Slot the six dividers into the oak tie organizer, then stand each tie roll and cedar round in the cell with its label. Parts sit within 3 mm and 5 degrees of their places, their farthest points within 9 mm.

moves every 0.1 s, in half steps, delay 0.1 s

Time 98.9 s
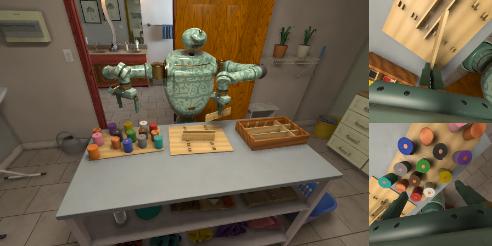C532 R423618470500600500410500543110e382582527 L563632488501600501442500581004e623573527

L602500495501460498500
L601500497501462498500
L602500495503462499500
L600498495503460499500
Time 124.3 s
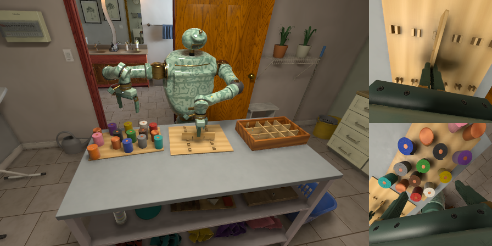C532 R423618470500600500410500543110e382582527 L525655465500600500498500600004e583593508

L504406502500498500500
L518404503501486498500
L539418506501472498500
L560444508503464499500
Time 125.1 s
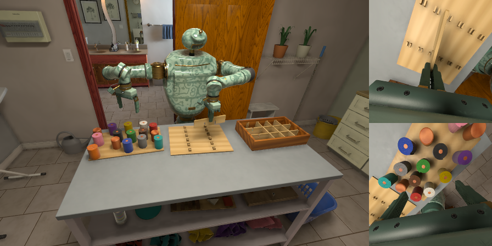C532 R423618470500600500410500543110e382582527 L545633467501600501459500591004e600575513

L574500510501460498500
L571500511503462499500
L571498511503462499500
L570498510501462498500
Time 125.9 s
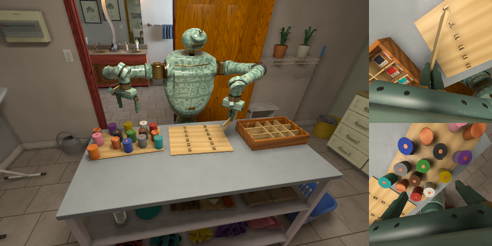C532 R423618470500600500410500543110e382582527 L575633471502600503416500554004e620571525

L570500510503462499500
L570500510501462498500
L572498509501460498500
L574498510503460499500
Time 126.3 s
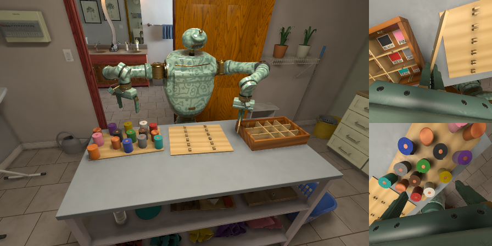C532 R423618470500600500410500543110e382582527 L590633473501600504404500528004e628570532

L576500510503462499500
L578500511500462500500
L580502512500462500500
L576512510503464499500
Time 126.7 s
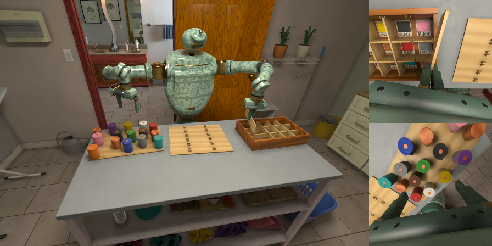C532 R423618470500600500410500543110e382582527 L607633475500600506400500499004e634570539

L568524509503466499500
L547534507500476500500
L524536504500488500500
L507524503
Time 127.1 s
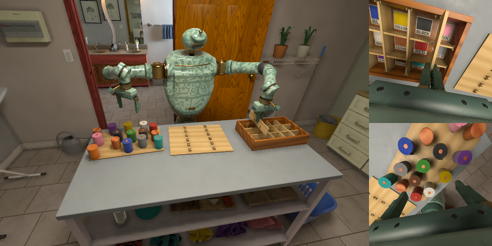C532 R423618470500600500410500543110e382582527 L617640477499600507402500481004e637574542

hold
L500498500498500499500
hold
hold
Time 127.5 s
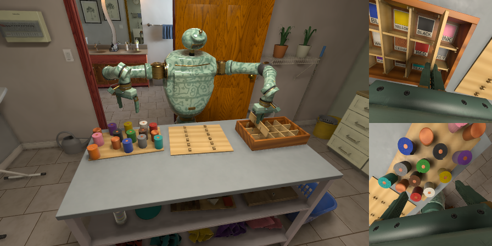C532 R423618470500600500410500543110e382582527 L618641476499600506402500481004e637574542

L499500502
L497504501
L497508501
L497510501502498501500
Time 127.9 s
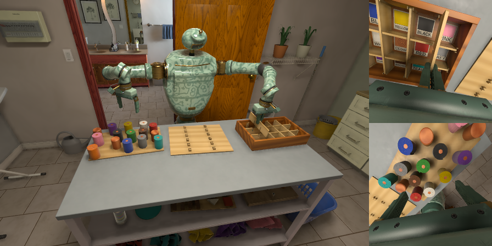C532 R423618470500600500410500543110e382582527 L617642476499600506402500481004e637575542

L500510500
L501508498500500500500
L502506496
L502504496498500499500
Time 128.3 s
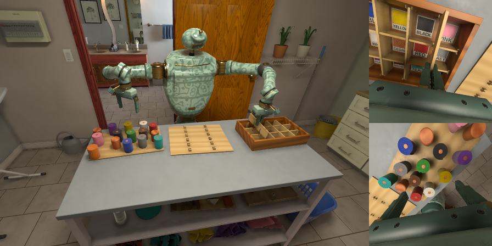C532 R423618470500600500410500543110e382582527 L617644476499600507402500480004e636576541

L501504498
L500506500496500498500
L499508502492500499500
L499508502492500499500
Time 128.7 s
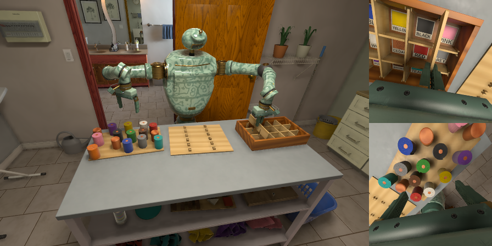C532 R423618470500600500410500543110e382582527 L617645476500600504402501480004e637577542

L498508504494500500500
L499510502
L499510502
L499510502
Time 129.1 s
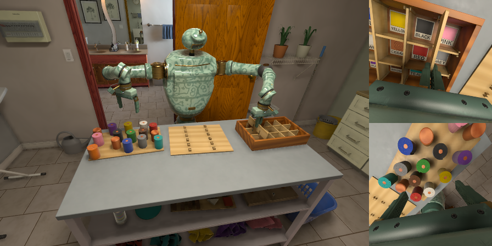C532 R423618470500600500410500543110e382582527 L617648476500600501402500480004e638578543

L499510502
L501510503
L500510500
L500512500
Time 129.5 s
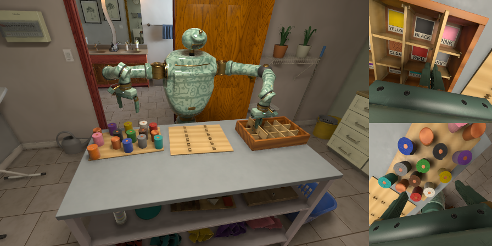C532 R423618470500600500410500543110e382582527 L617650476500600501402500481004e638579543

L500512500
L500512500
L499512502
L499512502
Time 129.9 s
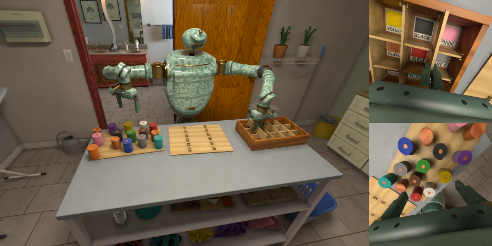C532 R423618470500600500410500543110e382582527 L617652476500600501402500481004e638580543

L499512502
L500512500
L500512500
L500512500
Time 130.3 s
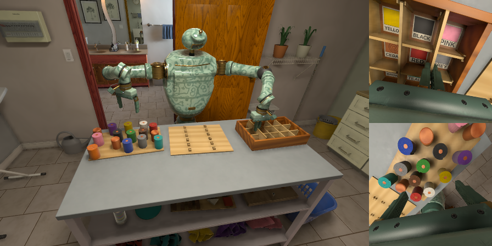C532 R423618470500600500410500543110e382582527 L617655476500600501402500481004e638581543

L500512500
L499512502e498496499
L499512502e498496499
L500510500498500499500e500504500
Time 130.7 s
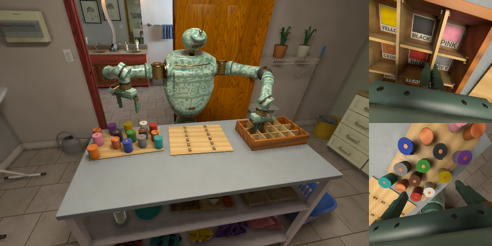C532 R423618470500600500410500543110e382582527 L617657476500600501402500480004e637581542

L500512500
L500512500
L500512500
L500510500
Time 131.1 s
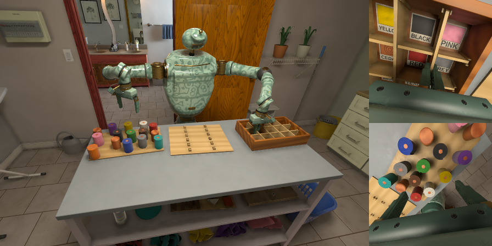C532 R423618470500600500410500543110e382582527 L617660476500600501402500481004e637583542

L500508500
hold
hold
L500500500
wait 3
L500500500500500500512
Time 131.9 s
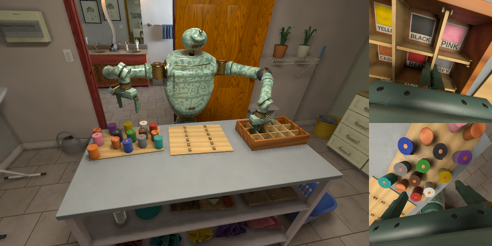C532 R423618470500600500410500543110e382582527 L617661476500600501402500481004e637583542

hold
hold
hold
L499496502
L499478502
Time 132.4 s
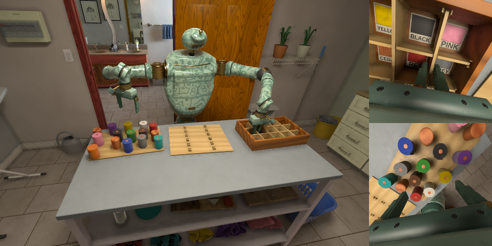C532 R423618470500600500410500543110e382582527 L617661476500600501402500481016e637583542

L502456501
L502432501500506500500
L502416501500512500500
L500414500500516500500
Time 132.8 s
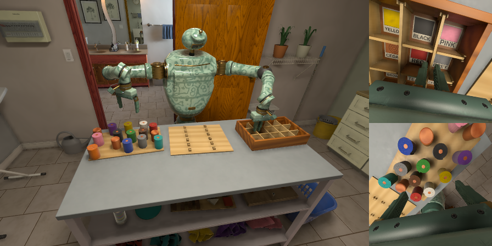C532 R423618470500600500410500543110e382582527 L617650476500600500401500484016e638578544

L499424502500518500500
L499438502500516500500
L500452500500512500500
L500474500
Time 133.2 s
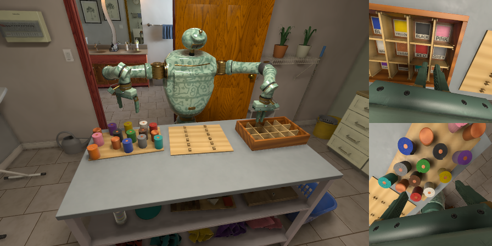C532 R423618470500600500410500543110e382582527 L618635476500600500400500495016e638572545

hold
hold
L500498500500502500500
hold
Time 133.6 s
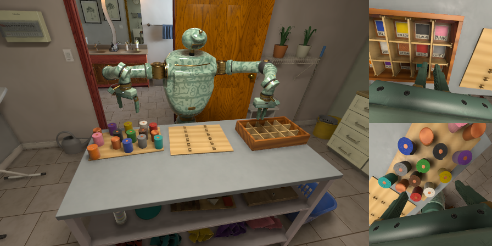C532 R423618470500600500410500543110e382582527 L618633476500600500400500497016e638572545

B500498498
B500493494
L499500502 B499486487
B499478479
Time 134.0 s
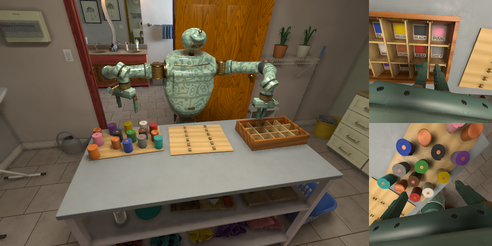C532 R419618471500600500410500545110e378582529 L613633473500600500400500499016e635572542

B499470471
B498464465
B497458460
B497453456
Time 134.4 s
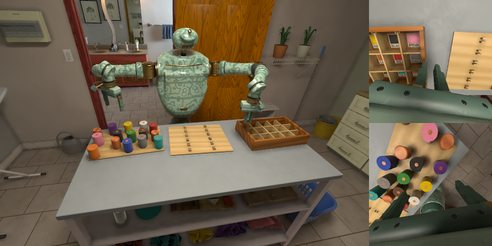C532 R393618478500600500415500553110e358582539 L586633461500600500400500509016e615572527

B497447451
B497444447
B496443445
L500498502 B495442444
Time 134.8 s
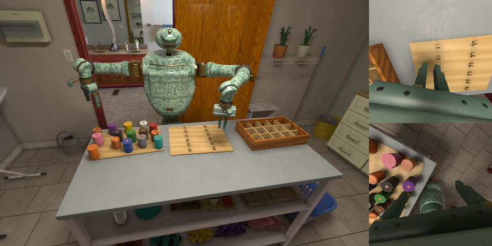C532 R353618493500600500425500566110e329582559 L542633446500600500403500525016e581572508

B495442445
B496441444
B497444447
B497446449
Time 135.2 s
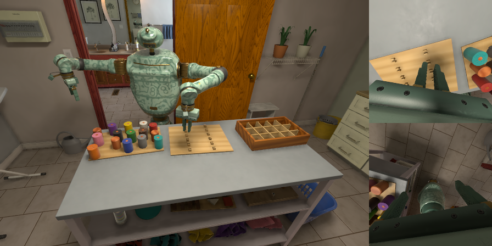C532 R315618516500600500436500577110e302582585 L494633439500600500408500540016e542572493

B497451454
B497456458
B497462463
B498468469
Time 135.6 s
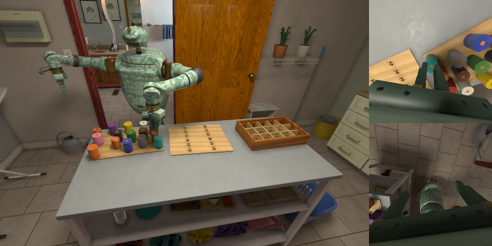C532 R289618538500600500446500584110e284582608 L456633439500600500414500551016e511572487

B499475476
B500483484
B500490491
hold
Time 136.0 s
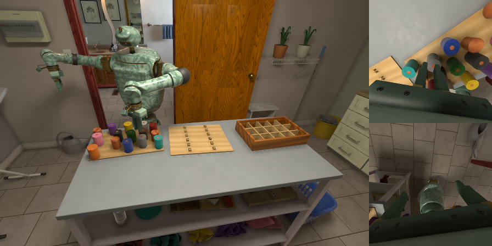C532 R278618548500600500451500587110e277582618 L440633440500600500417500556016e497572485

hold
hold
hold
hold
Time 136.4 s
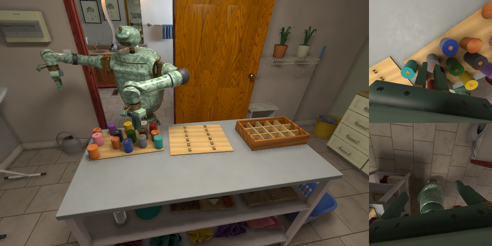C532 R279618548500600500451500587110e277582618 L441633440500600500417500556016e497572485

hold
hold
L482502512500500500540
L460506523500500500540
L440510534500500500538
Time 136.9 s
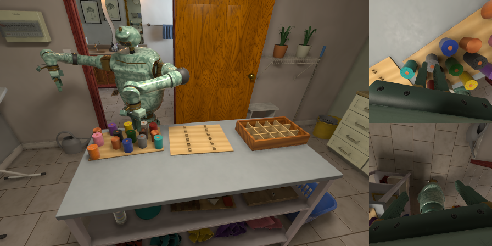C532 R279618548500600500451500587110e277582618 L438633442500600500417500556039e496572484

L427512541
L418512547
L415514549
L415516549
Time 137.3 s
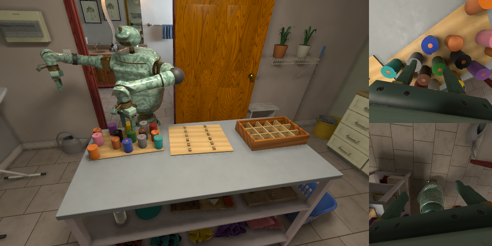C532 R279618548500600500451500587110e277582618 L422636450500600500417500556062e485571481

L418522547
L434530537500502500500
L451538529
L471542519
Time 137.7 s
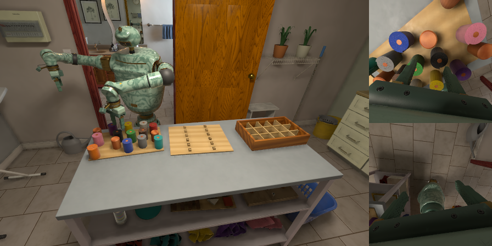C532 R279618548500600500451500587110e277582618 L406642459501600500417501556062e473573478

L488538509
L498522502
L500506500
hold
